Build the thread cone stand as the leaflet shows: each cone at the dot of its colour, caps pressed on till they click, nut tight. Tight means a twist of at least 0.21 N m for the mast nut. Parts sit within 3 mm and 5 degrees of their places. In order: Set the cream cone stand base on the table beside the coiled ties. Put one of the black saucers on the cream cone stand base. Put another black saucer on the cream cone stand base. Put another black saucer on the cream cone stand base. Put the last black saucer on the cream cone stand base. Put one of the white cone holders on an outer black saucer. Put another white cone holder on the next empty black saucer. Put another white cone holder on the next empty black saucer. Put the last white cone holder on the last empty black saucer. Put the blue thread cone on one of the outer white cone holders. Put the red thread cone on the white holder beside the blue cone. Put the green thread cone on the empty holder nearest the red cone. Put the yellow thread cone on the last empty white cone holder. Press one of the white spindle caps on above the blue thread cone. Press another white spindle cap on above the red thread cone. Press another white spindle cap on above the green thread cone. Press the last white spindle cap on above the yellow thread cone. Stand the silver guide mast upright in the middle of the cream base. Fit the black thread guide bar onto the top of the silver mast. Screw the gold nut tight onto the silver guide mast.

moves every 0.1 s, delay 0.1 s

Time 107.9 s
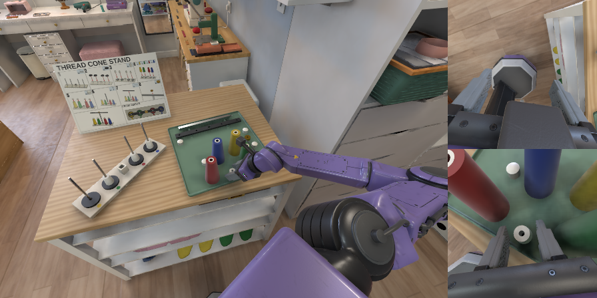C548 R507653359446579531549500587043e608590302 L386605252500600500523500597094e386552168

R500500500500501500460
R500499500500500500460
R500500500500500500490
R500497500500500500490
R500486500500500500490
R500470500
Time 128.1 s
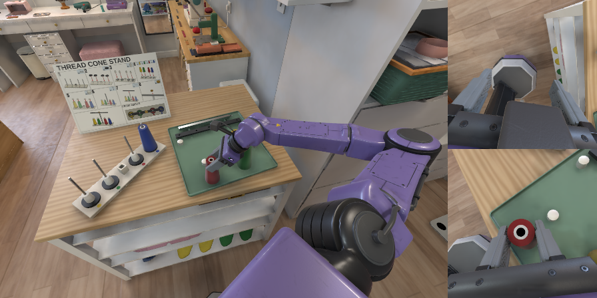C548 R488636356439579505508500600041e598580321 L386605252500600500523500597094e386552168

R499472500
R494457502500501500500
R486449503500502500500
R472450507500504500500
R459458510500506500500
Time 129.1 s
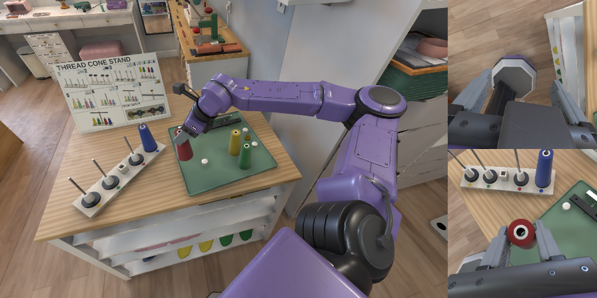C548 R462609362441579514522500597041e580565336 L386605252499600500523500597094e386552168

R440483515500510501500
R440483516501510501500
R441483515501510501500
R441482515501510501500
R442482515501510501500
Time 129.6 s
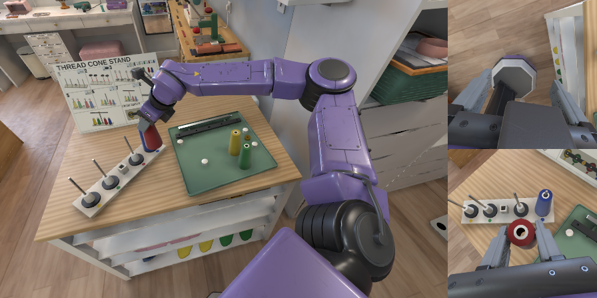C548 R436601369443579522537500593041e553554344 L386605252499600500523500597094e386552168

R442483516501510500500
R444484515501509501500
R457493511500507501500
R474504508500505501500
R489507505
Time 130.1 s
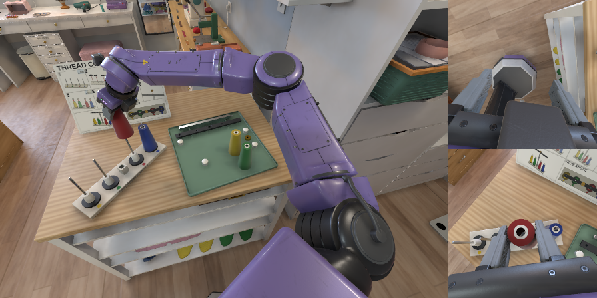C548 R413596375447579529548500588041e526550341 L386605252500600500523500597094e387552168

R497506503
hold
hold
hold
R500512501
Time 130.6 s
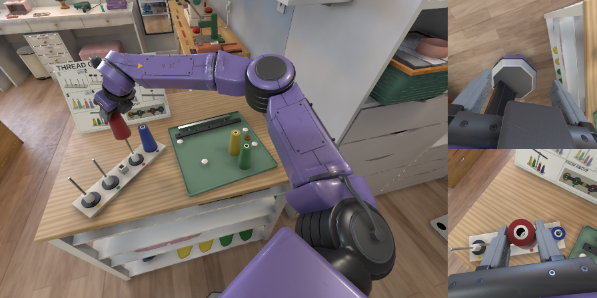C548 R411598375447579530550501587041e522551340 L386605252500600500523500597094e386552168

R500524501
R500538501
R500544501
R501547500
R501544500
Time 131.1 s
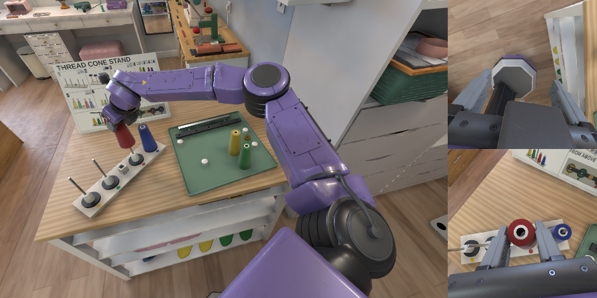C548 R411611376447579530550500587041e522556341 L386605252500600500523500597094e386552168

R501535500
R501526500
R500519500
R500517500
R500517500
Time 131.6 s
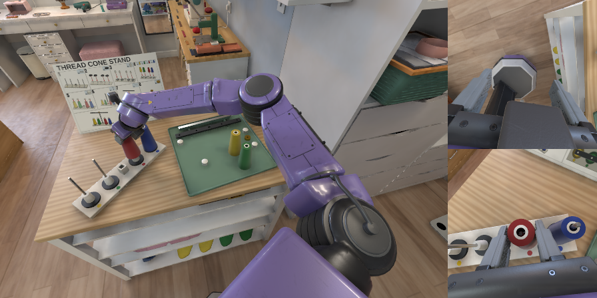C548 R411625376447579530550500587041e521562343 L386605252500600500523500597094e386552168

R500518500
R500516500
R500513499
hold
hold
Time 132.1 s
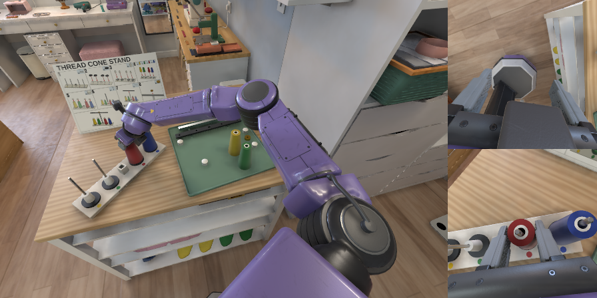C548 R411632376447579530550501587041e520565343 L386605252500600500523500597094e386552168

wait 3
R500501500
hold
hold
R500501500500500500510
R500501500500500500509
hold
hold
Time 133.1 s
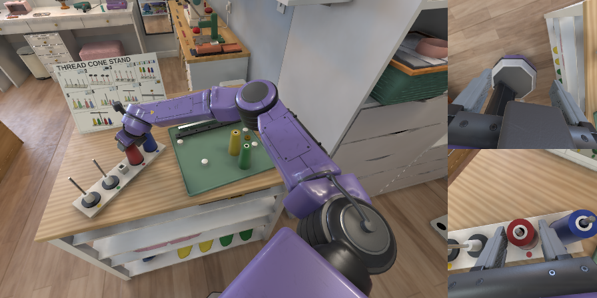C548 R411632376447579531550500587050e519566343 L386605252500600500523500597094e386552168

R504494497
R511483493
R522472490
R535465487
R546471488501500501500
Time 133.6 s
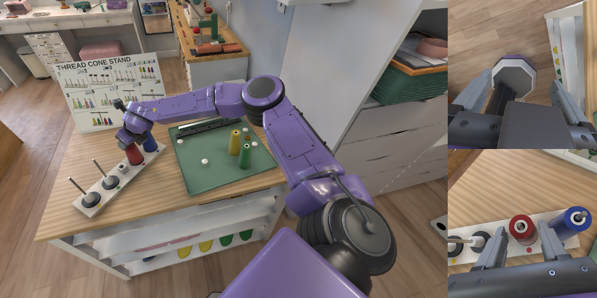C548 R414628374446579531550500587050e524562344 L386605252500600500523500597094e387552168

R556484492501500502500
R561498497501500503503
R564506500501500503500
R564509501502500503500
R564509501
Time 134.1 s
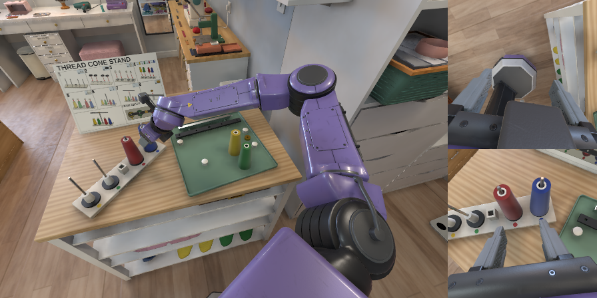C548 R438621371444576532550500587053e550558345 L386605252500600500523500597094e386552168

R565508501501500501500
R565507501500500501500
R565506501500500500503
R565506501
R566505501499500499500
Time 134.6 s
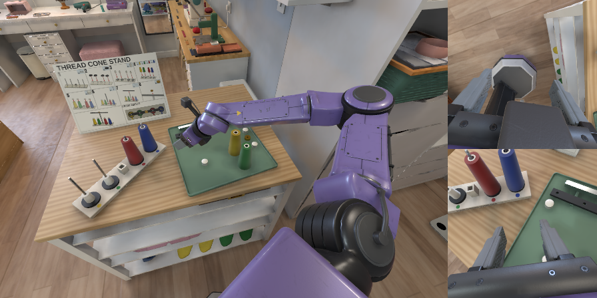C548 R466624372442574534550500587056e579567337 L386605252500600500523500597094e386552168

R566504501
R566503501499500498503
R566502501498500497500e538530448
R566501501498500496500e530525449
R567500501498500496500e525518450
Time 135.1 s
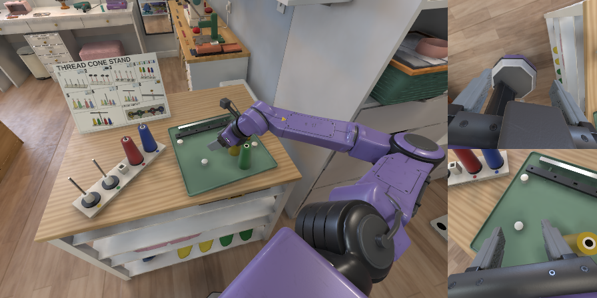C548 R495625372443575533550500587059e601584316 L386605252500600500523500597094e386552168

R559499501498500496500e518514458
R546500501
R530500501
R517501501499500498500
R508500501
